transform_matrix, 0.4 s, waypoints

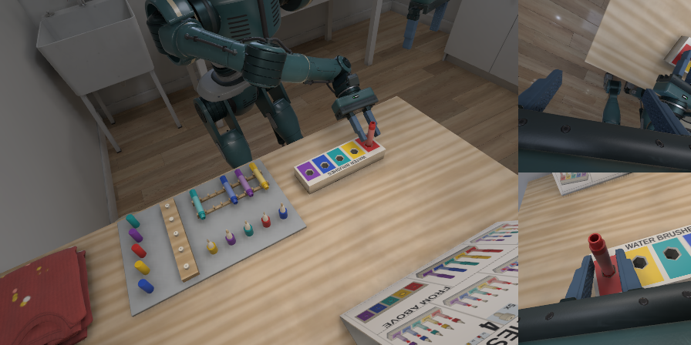R 504 52 70, 82 -27 -50, -31 -95 0, 31. L 462 278 244, 0 0 -100, 0 -100 0, 110. Base. Camera 829 -492 640, -57 32 -75, 62 77 -14
right matrix: 0.478 -0.311 0.821 0.504 -0.160 -0.950 -0.267 0.052 0.864 -0.003 -0.504 0.070; gripper: 0.031
left matrix: 1.000 0.000 0.000 0.462 0.000 -1.000 0.000 0.278 0.000 0.000 -1.000 0.244; gripper: 0.110
base: 0.000 0.000 0.000

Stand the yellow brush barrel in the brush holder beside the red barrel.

right matrix: 0.576 -0.303 0.760 0.459 -0.182 -0.953 -0.242 0.041 0.797 0.001 -0.604 0.091
